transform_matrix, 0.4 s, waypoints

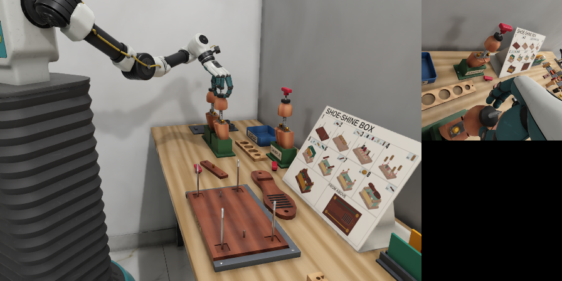R 575 -387 256, 0 0 -100, -11 -99 0, 39, tips 15 20 124, 24 74 125, 6 74 125, -10 41 65, -22 40 58. Base. Camera -636 -1089 536, 80 50 -33, 53 -85 -1
matrix: 0.994 -0.109 -0.001 0.575 -0.109 -0.994 0.004 -0.387 -0.002 -0.004 -1.000 0.256; gripper: 0.039; thumb: 0.015 0.020 0.124; index: 0.024 0.074 0.125; middle: 0.006 0.074 0.125; ring: -0.010 0.041 0.065; little: -0.022 0.040 0.058
base: 0.000 0.000 0.000

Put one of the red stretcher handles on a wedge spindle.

matrix: 0.994 -0.109 -0.001 0.575 -0.109 -0.994 0.004 -0.387 -0.002 -0.004 -1.000 0.305; gripper: 0.044; thumb: 0.015 0.017 0.124; index: 0.024 0.076 0.125; middle: 0.006 0.076 0.125; ring: -0.010 0.040 0.066; little: -0.021 0.039 0.060
